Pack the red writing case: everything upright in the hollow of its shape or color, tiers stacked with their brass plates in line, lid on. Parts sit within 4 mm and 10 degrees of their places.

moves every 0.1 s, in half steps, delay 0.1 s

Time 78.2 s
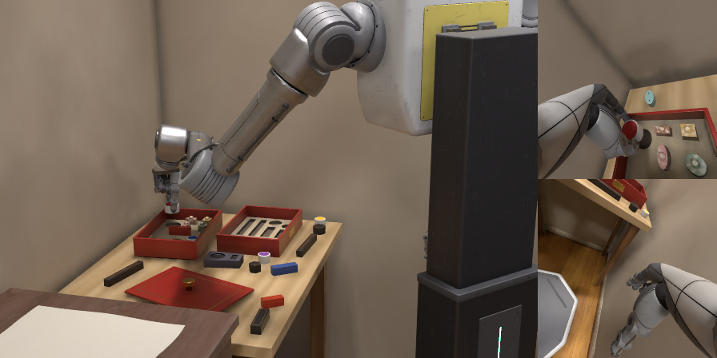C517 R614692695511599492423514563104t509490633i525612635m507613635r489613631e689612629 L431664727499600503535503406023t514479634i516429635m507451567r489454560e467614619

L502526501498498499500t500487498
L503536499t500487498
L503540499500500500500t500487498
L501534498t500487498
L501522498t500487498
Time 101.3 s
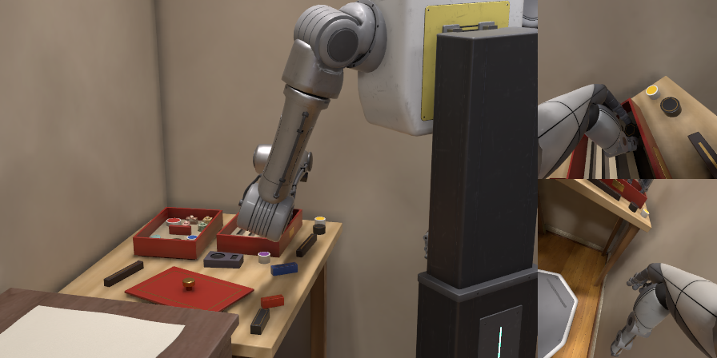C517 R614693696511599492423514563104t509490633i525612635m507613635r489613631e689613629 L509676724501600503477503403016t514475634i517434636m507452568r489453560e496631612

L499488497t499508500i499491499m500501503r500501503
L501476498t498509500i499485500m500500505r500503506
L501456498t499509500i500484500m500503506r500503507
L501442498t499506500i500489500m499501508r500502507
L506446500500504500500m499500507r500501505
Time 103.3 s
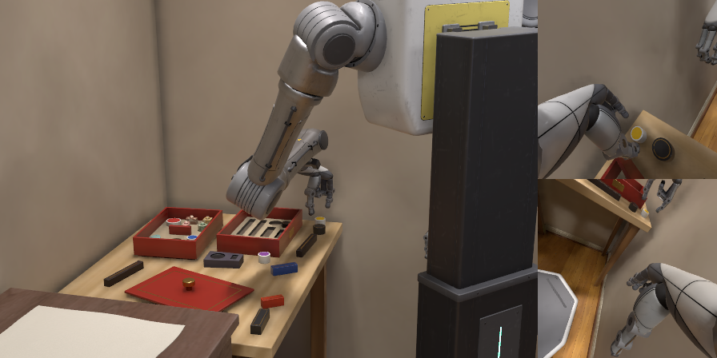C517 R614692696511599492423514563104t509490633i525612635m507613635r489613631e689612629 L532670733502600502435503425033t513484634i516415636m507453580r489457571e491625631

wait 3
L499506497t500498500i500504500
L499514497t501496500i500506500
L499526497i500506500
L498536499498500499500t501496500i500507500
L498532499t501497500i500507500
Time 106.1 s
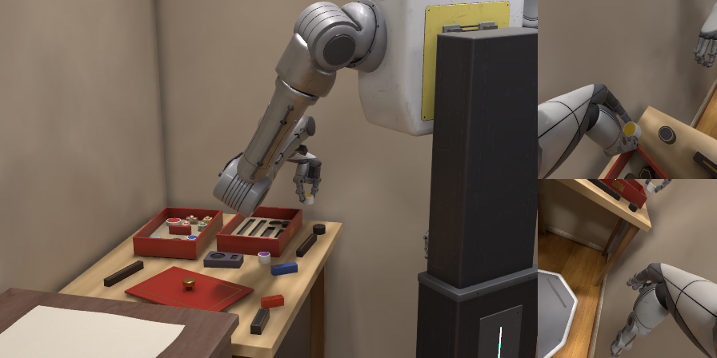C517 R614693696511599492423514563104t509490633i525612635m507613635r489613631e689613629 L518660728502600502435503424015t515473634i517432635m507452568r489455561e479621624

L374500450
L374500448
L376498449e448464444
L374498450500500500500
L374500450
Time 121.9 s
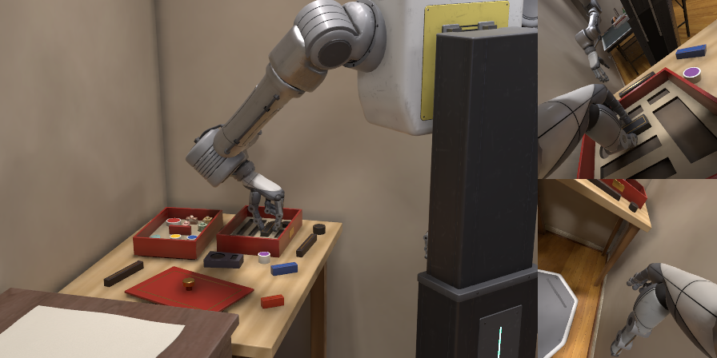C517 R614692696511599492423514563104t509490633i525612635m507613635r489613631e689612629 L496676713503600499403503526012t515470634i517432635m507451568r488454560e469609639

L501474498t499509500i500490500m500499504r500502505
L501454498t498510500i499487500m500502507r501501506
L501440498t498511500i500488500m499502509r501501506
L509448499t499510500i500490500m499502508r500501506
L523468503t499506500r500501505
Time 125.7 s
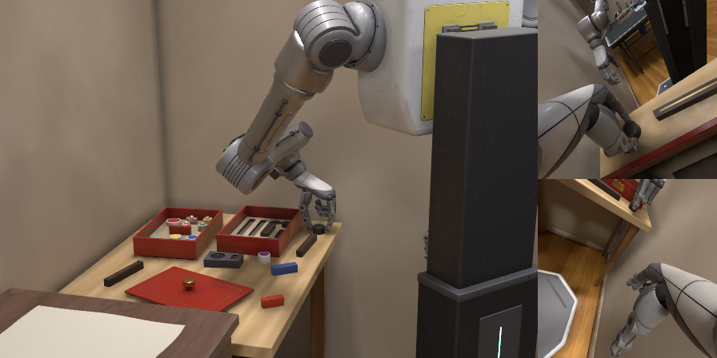C517 R614693696511599492423514563104t509490633i525612635m507613635r489613631e689613629 L530678719502600499403502524019t514476634i517428635m506453580r489456571e485616647

L501490498t501489498i501511498
L501476498t500489498i501510498m500500496r500500497
L499450497t500489498i501510498m500500497r500500497
L494430498t500489498m500500497r500500497
L483428504500492500500t500489498m500500497r500500497
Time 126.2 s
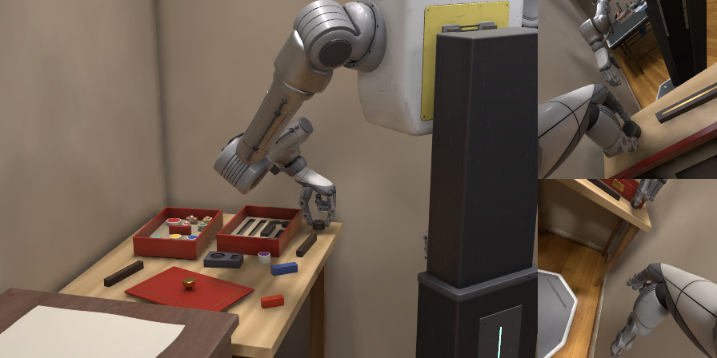C517 R614693696511599492423514563104t509490633i525612635m507613635r489613631e689613629 L531671719502600500403502524017t514475634i517430635m507453576r489456566e482614646

L467442512498482499500t500489498i501511497m500500497r500499497
L439466522499468497500t500489498m500500497r500499497
L414486529501456498500t500489498m500500497r500499497
L399498534500450500500t500489498m500500497
L402500533500450500500t500489498m500499497r500499498
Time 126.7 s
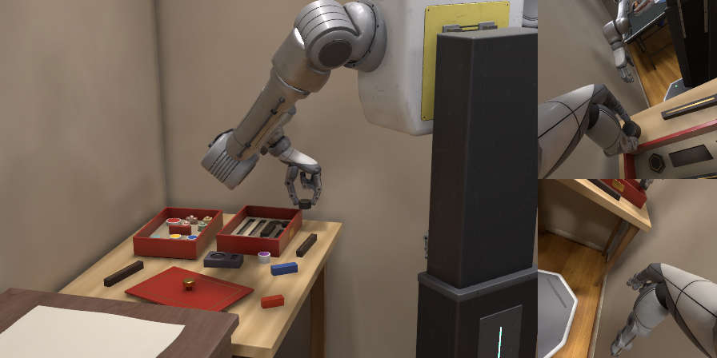C517 R614693696511599492423514563104t509490633i525612635m507613635r489613631e689613629 L516662725503600500400503499017t514475634i516430635m507453571r489455562e475611643

L422504526500460500500t500489498
L450510516502472501500t500489498r500499499
L475514509502486501500t500489498m500499499
L492514503t500489498
Lt500489498
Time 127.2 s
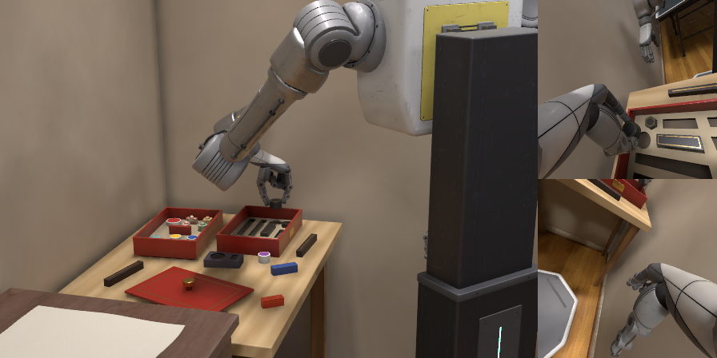C517 R614692696511599492423514563104t509490633i525612635m507613635r489613631e689613629 L501664730503600500404503473018t514475634i516430635m507451568r489454560e473611640

L501502498t500489498
Lt500489498
Lt500489498
Lt500489498
Lt499489498
L501500498t499489498
Lt499489498
Lt499489497
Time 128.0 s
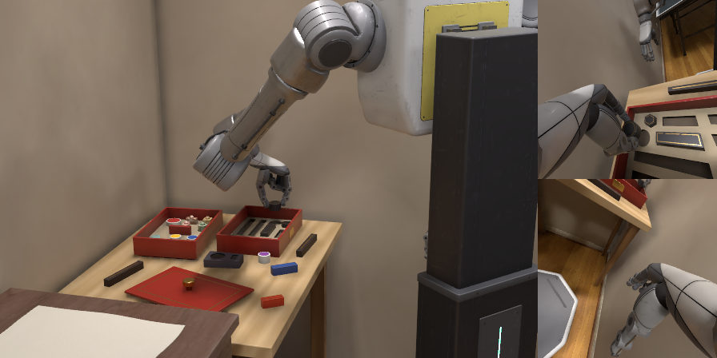C517 R614692696511599492423514563104t509490633i525612635m507613635r489613631e689613629 L501665730503600501404503473018t514475634i516430635m507451568r489454560e473611640

Lt499489497
Lt499489497
L502500496t499489498i502511497
L502504496t499489498
L502516496t499489498
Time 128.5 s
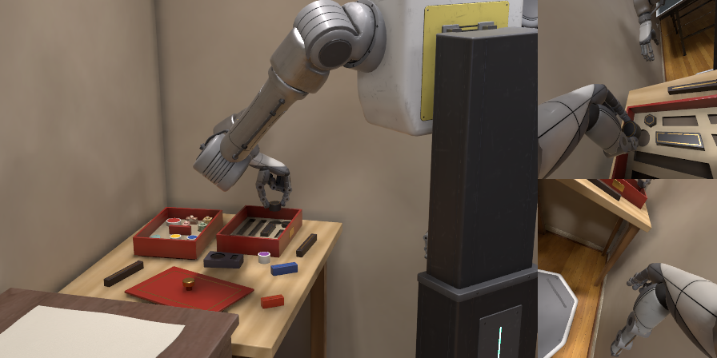C517 R614692696511599492423514563104t509490633i525612635m507613635r489613631e689613629 L501665730503600501404503473018t514475634i516430635m507451568r489454560e473612640

L501528498502498501500t499489498
L501538498t499489498
L502540496t499489498
L502532496t499489498
L501522498t498489497
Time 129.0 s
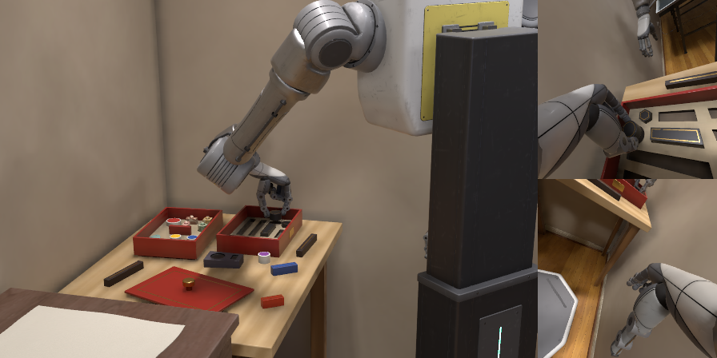C517 R614692696511599492423514563104t509490633i525612635m507613635r489613631e689613629 L502674730503600501404503472018t514475634i517430635m507451568r489454560e476614640

L501512498t498489497
Lt498489497
L502502496t498488498i501510498
Lt498488498
Lt499488498
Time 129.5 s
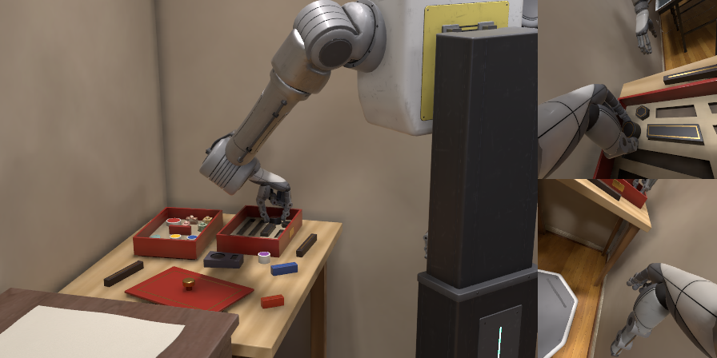C517 R614693696511599492423514563104t509490633i525612635m507613635r489613631e689613629 L501676730503600501404503472018t514475634i516430635m507451568r489454560e476614640

Lt498488498i502510497
Lt498488498
L502494496t498488498
L502488496t498489498
L502484496t498488497
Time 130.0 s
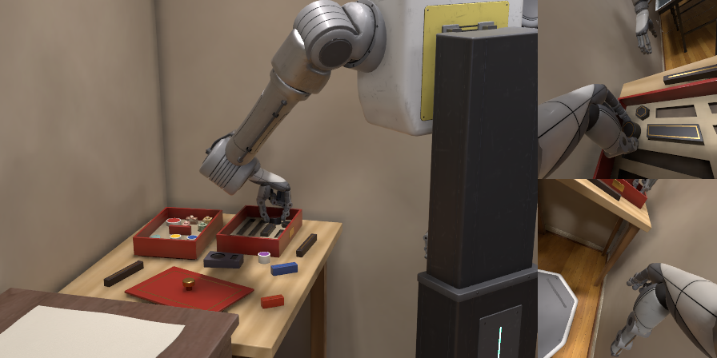C517 R614693696511599492423514563104t509490633i525612635m507613635r489613631e689613629 L502675730503600501404503472018t514475634i517430635m507451568r489454560e476614640

L501482498t498488497
Lt498488497
Lt498488498
Lt498489498
Lt498489498
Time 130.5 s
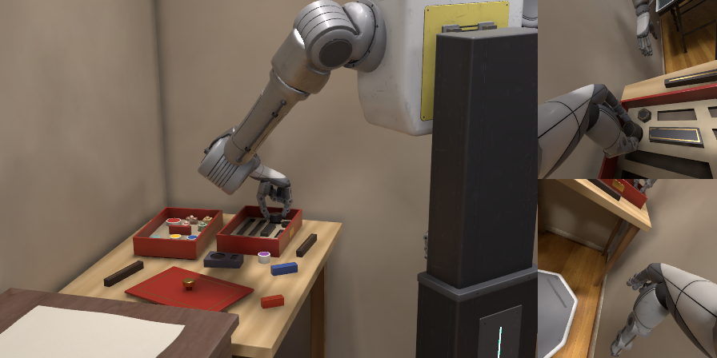C517 R614692696511599492423514563104t509490633i525612635m507613635r489613631e689613629 L502673730503600501404503472018t514475634i517430635m507451568r489454560e475613640

Lt498488497
Lt498488497
Lt498488497
Lt498489498
Lt498489498
L501498498503500503500t498489498
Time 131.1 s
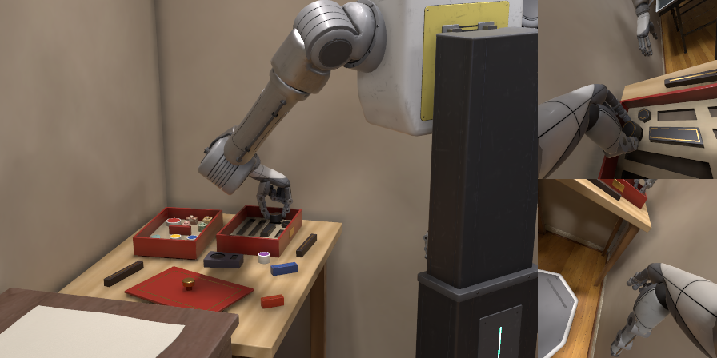C517 R614692696511599492423514563104t509490633i525612635m507613635r489613631e689613629 L502673730503600501404503472018t514475634i517430635m507451568r489454560e475613640

L499500497507500505500t498488497
L499506497511502505500t498488497
L499510497511502505500t498488497
L501510498t498489498
L501508498t498489498
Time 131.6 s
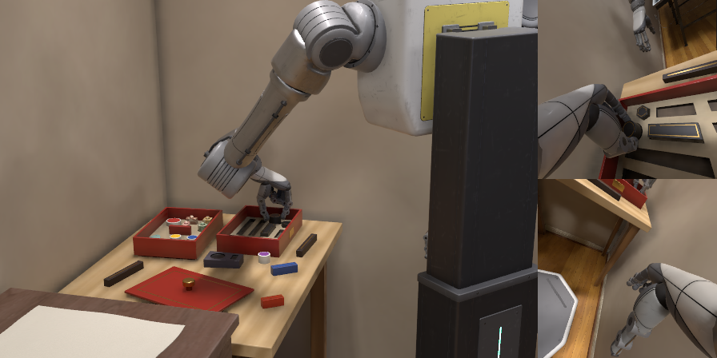C517 R614692696511599492423514563104t509490633i525612635m507613635r489613631e689613629 L501675730499600508404501473018t514475634i517430635m507451568r489454560e476615637

L501506498t497489498
L501502498t498488497
Lt497488497
Lt497488497
Lt497489498
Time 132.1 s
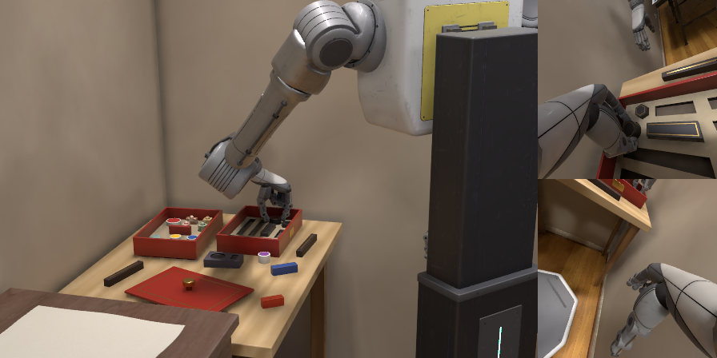C517 R614692696511599492423514563104t509490633i525612635m507613635r489613631e689613629 L501676730499600508404501473018t514475634i517430635m507451568r489454560e476615637

Lt497489498
Lt498491498i501508498
L501500498t499497499i500502499
Lt500500499i500499500
L501500498t500501500
Li500499500
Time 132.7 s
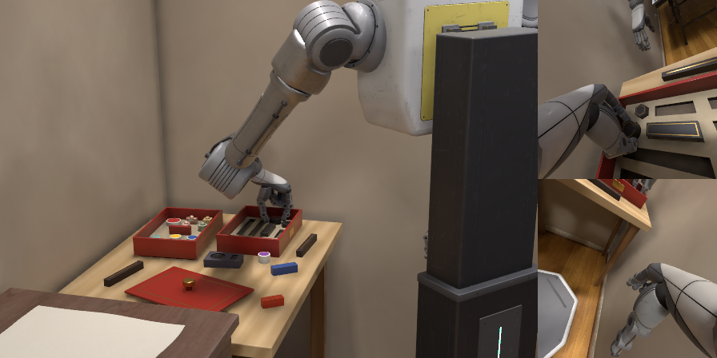C517 R614692696511599492423514563104t509490633i525612635m507613635r489613631e689613629 L501676730499600508404501473020t514476633i517429635m507451568r489454560e476615637

L501498498t500501500
L501494498t499503500i500497500
L501486498t499506500i500491500m500501504r500501503e503502499
L499476497t499505500m500501506r500501506
L501458498t500502500m500500506r500501507
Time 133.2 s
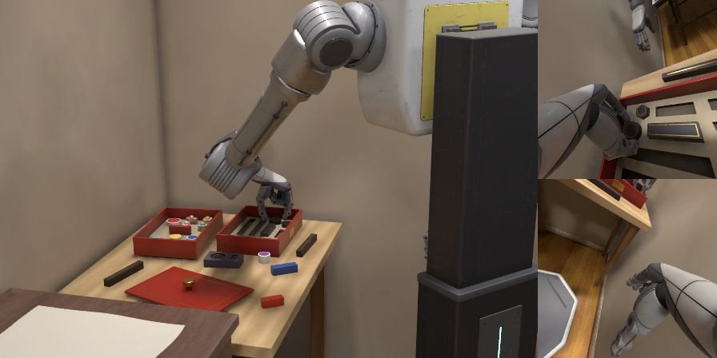C517 R614693696511599492423514563104t509490633i525612635m507613635r489613631e689613629 L501674730499600508404501473029t513482634i517421635m507452571r489455563e476615637

L501442498500498500500t500499500m500500507r500501506
L505446493498496499500m500500506r500501505
L508464486496492498500m500501505r500501504
L518482466491482496500i500499500
L529492445486472492500
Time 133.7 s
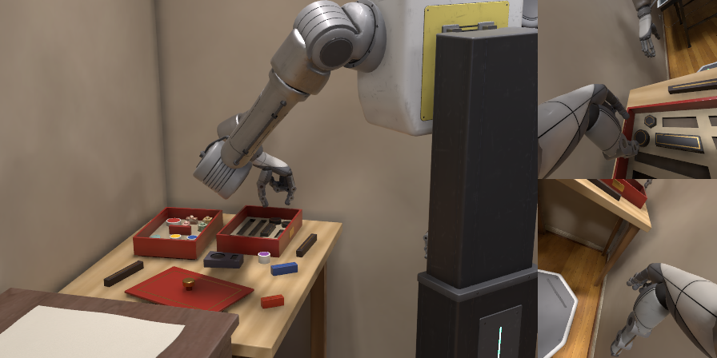C517 R614693696511599492423514563104t509490633i525612635m507613635r489613631e689613629 L503663727500600505406501466029t513481634i517419635m507453579r489456571e473615633

L543498423479460487500
L552500407475450483500e537546407
L556502397474444480500e549548393
L555502395475444477500e557546383
L551508402480448476500e564538383
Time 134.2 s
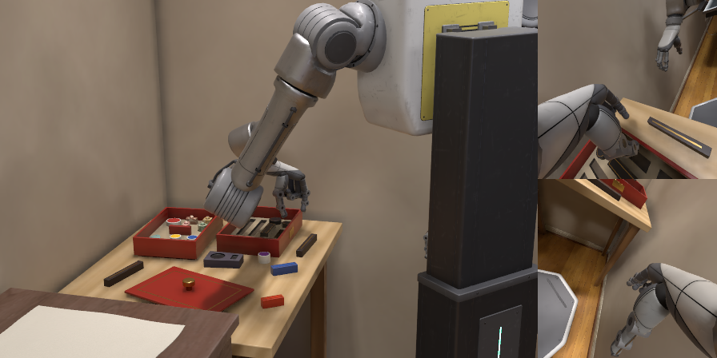C517 R614692695511599492423514563104t509490633i525612635m507613635r489613631e689613629 L516663703516598488429503429029t513481634i517418635m507453580r489456571e483626608

L544514414483454478500e566530393
L533526436490466483500
L521536459494480489500
L511532479496490494500
L503520493
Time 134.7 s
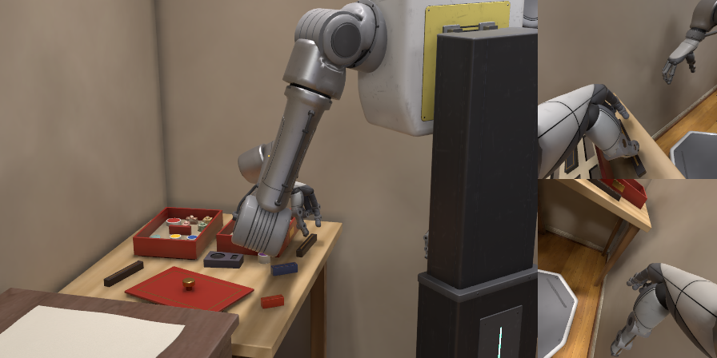C517 R614692695511599492423513563104t509490633i525612635m507613635r489613631e689613629 L524670689533593486451504413029t513481634i517418635m507453580r489456571e495631589

hold
L501502498
hold
L501500498
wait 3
Lt500501501i500497500m500500501
Lt497515502i500480498m499494514r500500506
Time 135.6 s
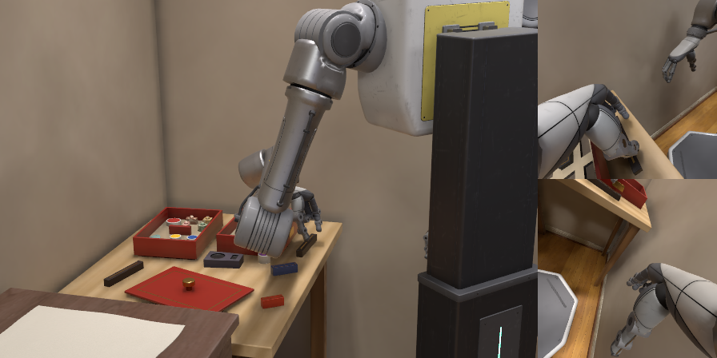C517 R614692696511599492423514563104t509490633i525612635m507613635r489613631e689613629 L524671689533593486452504413029t513481634i517418635m507453580r489456571e495631589

Lt495534497i503464492m498469536r498490529
Lt494546488i507451482m499433538r496451549
Lt495540483i508459479m501415518r498410533
Lt497526484m502435497r500419510
Li502490492r503453491
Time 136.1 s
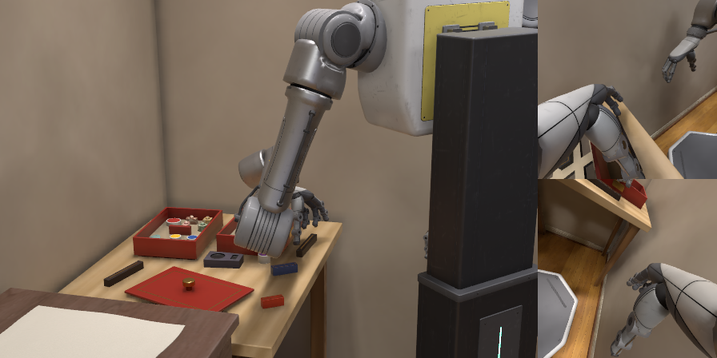C517 R614692696511599492423514563104t509490633i525612635m507613635r489613631e689613629 L524671689533593486451504413104t506531622i524363616m506377621r486391623e495631589

Lt500505494m500489494r503484492
Lr501490494
Lt500500499i500501501m500500501r500497499
L501504498t500497502i500505505m500505505r500503504
L501510498t501494505i500508508m500508508r500509508
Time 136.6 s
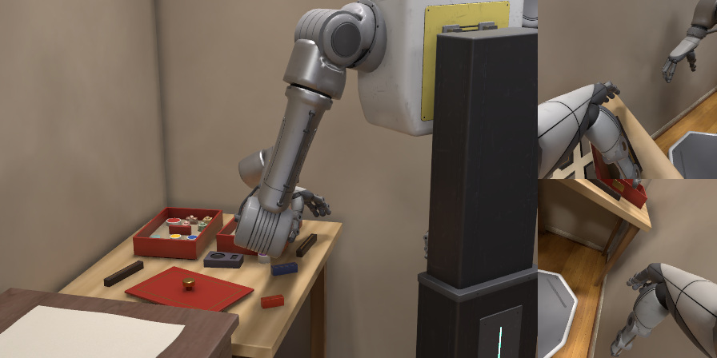C517 R614692696511599492423514563104t509490633i525612635m507613635r489613631e689613629 L524671689533593486452504413104t506537616i525359613m506359614r488361612e495631589

L499522497t501492508i500510509m500510509r500511509
L498536499t501491508i500509507r500505504
L498536499t500495504i500504502m500502501r500503503
L501524498t500502498i500501500m500501500r500499500
L501512498t500499501i500502503m500504503r500502502
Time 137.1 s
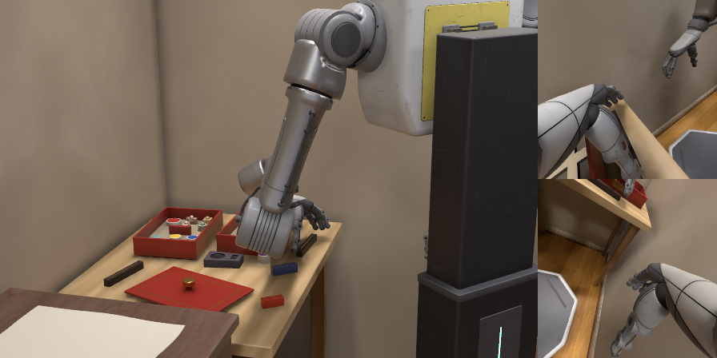C517 R614692696511599492423514563104t509490633i525612635m507613635r489613631e689613629 L524678689533593486451504413104t507529624i525370622m506368622r489370620e496631589

Lt500497502i501500500m500501500
Lt499492505i500504502m500502501
Lt500502499i500502501m500501501
Lt499500500i500499500m500499500
Li501503502m500503503r499503503
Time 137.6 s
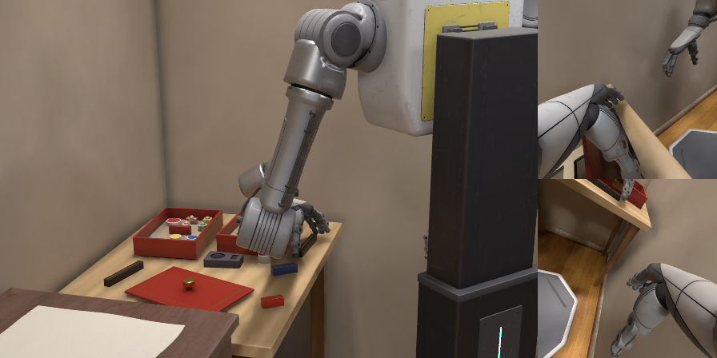C517 R614692696511599492423514563104t509490633i525612635m507613635r489613631e689613629 L524679688533593486451504413104t507526626i525372624m506371624r489371622e497631588

Lt501491504i501503502m500503503r499508503
Lt501491504r499508503
Lt501488505i500503503m500503503r500508503
Lt501490504i500503503m500503503r500509503
Lt501491503i500503502m500503503r500509502
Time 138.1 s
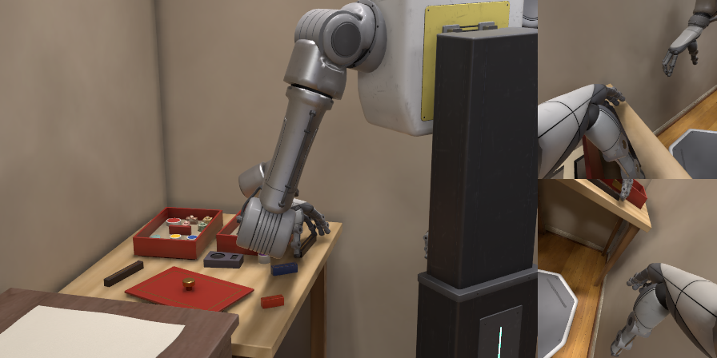C517 R614692696511599492423514563104t509490633i525612635m507613635r489613631e689613629 L524679688533593486452504413104t508517630i526375627m506375628r488380625e497631588

Lt501490503i500503502m500504503r500508502
Li500503502m500505502
Li500503502m500506502
Lt501492502i500503502m500506502
Lt500492502i500503502m500505502
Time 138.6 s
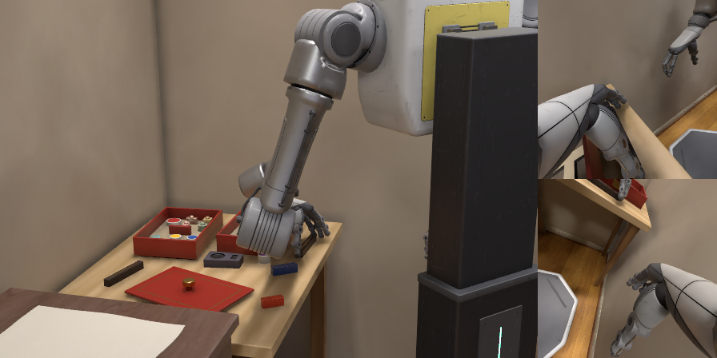C517 R614692696511599492423514563104t509490633i525612635m507613635r489613631e689613629 L524679688533593486451504413104t508515631i526380631m506382632r487380626e497631588

Lt500493502i500503502m500505502r501509502
hold
L501496498
L501488498
L500472500
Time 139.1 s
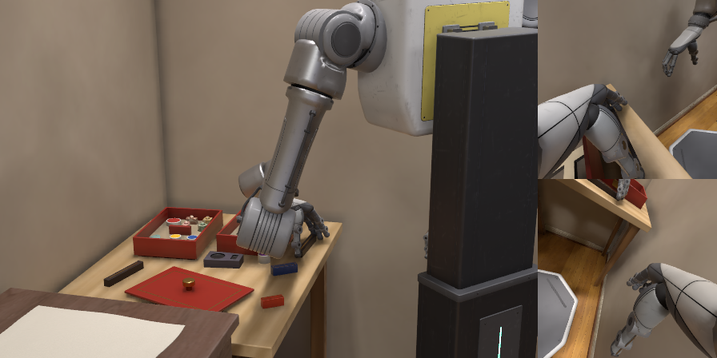C517 R614692696511599492423514563104t509490633i525612635m507613635r489613631e689613629 L524679688533593486451504413104t508515631i526383633m506388635r487381626e496631588

L500444500e495498502
L498426499
L497426503
L487440510
L468464526498498499500
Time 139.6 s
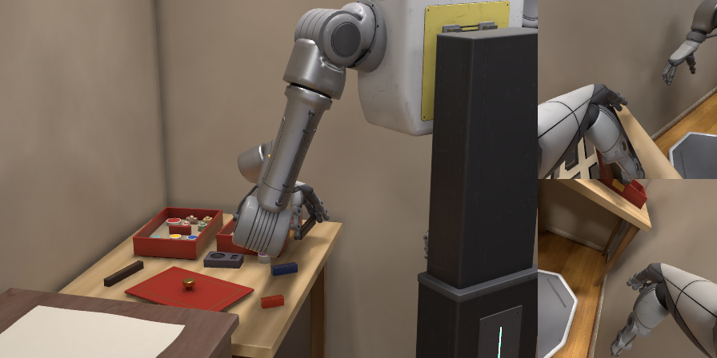C517 R614692695511599492423513563104t509490633i525612635m507613635r489613631e689613629 L523664689533593486452504413104t508515631i526384633m506388635r487381626e493630590

L447486543498496499500
L425496562500496500500e463488558
L409498573500496500500e458482569
L402498579500494500500e455478577
L402498579502494501500
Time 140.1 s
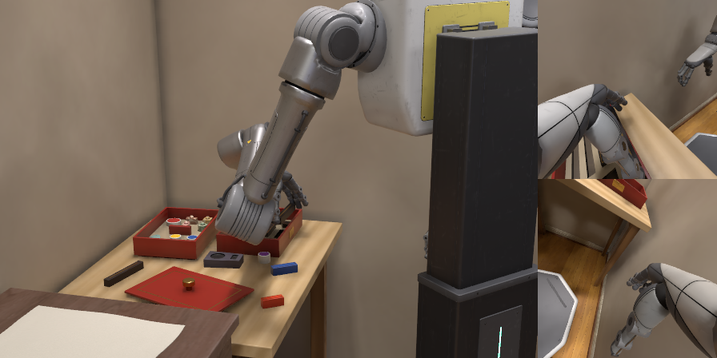C517 R614692696511599492423514563104t509490633i525612635m507613635r489613631e689613629 L506661703534593486454503411104t508515631i526384633m506388635r487381626e483626606

L408498575501494503500
L419500564501494503500
L441510547
L464518528
L484520513
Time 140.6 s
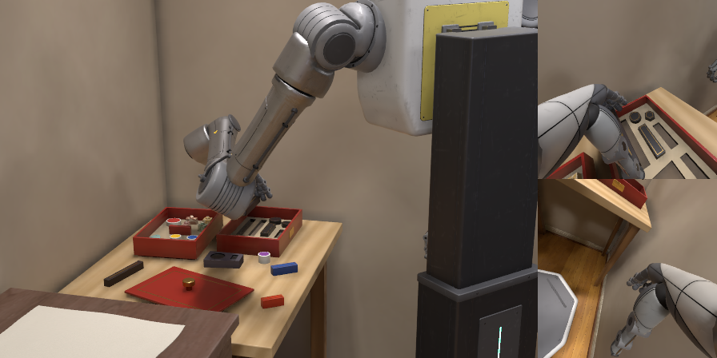C517 R614692696511599492423514563104t509490633i525612635m507613635r489613631e689613629 L486663720534593487458503409104t508515631i526384633m506388635r487381626e475620621

L495514502
L501508498
hold
hold
hold
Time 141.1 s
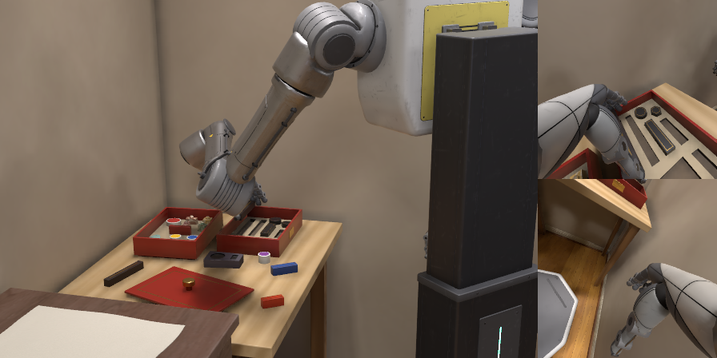C517 R614692696511599492423514563104t509490633i525612635m507613635r489613631e689613629 L484666721534593488458503409104t508515631i526384633m506388635r487381626e475620622

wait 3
L501502498
L501506498
L503516499
L503524499
L501532498502500501500
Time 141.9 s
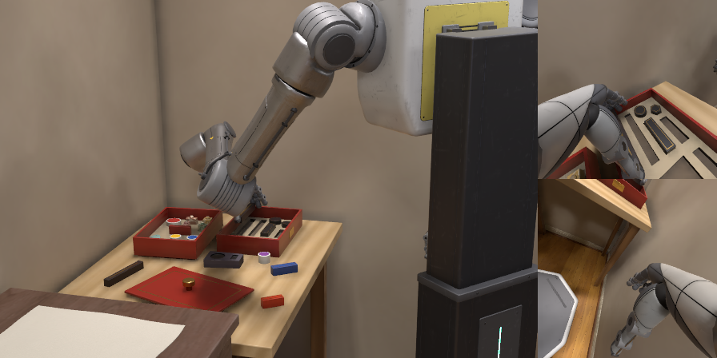C517 R614692696511599492423514563104t509490633i525612635m507613635r489613631e689613629 L485669721534593488458503409104t508515631i526384633m506388635r487381626e476620622

L501536498
L501530498
L501520498
L501512498i499505502m500502501
L502506501
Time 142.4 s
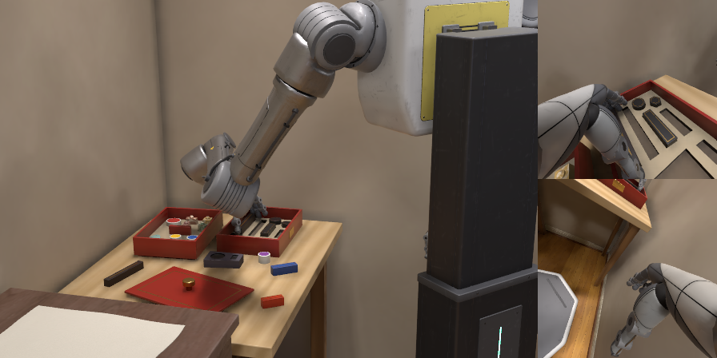C517 R614692695511599492423514563104t509490633i525612635m507613635r489613631e689613629 L485676721533594489458504409104t508516630i525386634m506389635r488381626e478621622

Li499505502
Li500503501
Lm500501500r500506502
Lm501502500
hold
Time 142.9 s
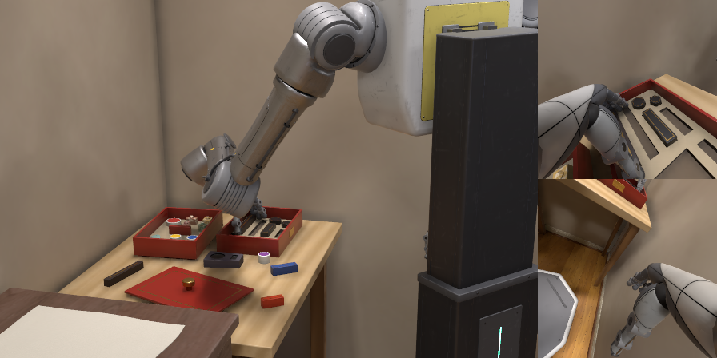C517 R614692696511599492423514563104t509490633i525612635m507613635r489613631e689613629 L485676721533594489458504409104t508515631i525390635m507389635r488380626e478621622

hold
L501500498t501494502m499500500r500507502
Lt500498501r500503501
Lt500500499m499500500r501500500
Lt500500499i500499500m500499500r500499499
L501498498t500500499
L501494498t500501499i500498499m500498500r500499499
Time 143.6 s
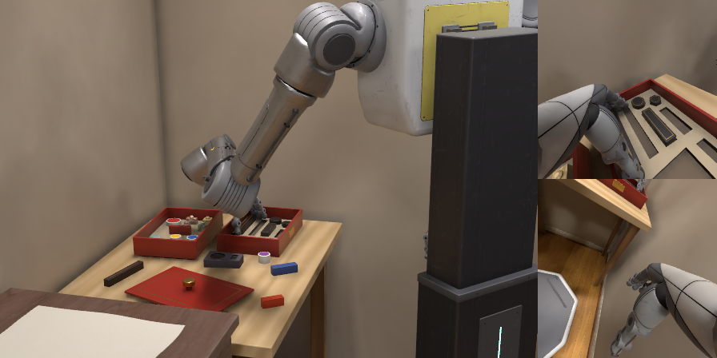C517 R614692696511599492423514563104t509490633i525612635m507613635r489613631e689613629 L485676721534594489458504409104t508515630i525389635m507389635r488378625e478621622

L500486500t500503499i500498499m500497500r500498498
L500472500t499505497i500491496m500493497r501493495
L501448498t499506497i500487494m500491495r501490493
L500432496t500503499i500492496m499493496r501491495
L493440491501502503500t500499500i500493496r501492495
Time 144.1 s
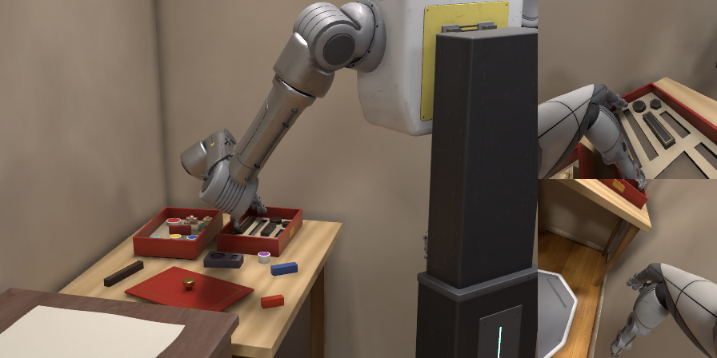C517 R614692696511599492423514563104t509490633i525612635m507613635r489613631e689613629 L485669721533594488458504409104t508521627i524384634m507381631r488371619e476620621

L481462479502502505500i501494496r500498499
L458482455506500511500i501493496r500501501e489500452
L437494433510498517500i501494496r500503503
L421498413512498524500i500495496r500503503
L412498405514498528500r500503503
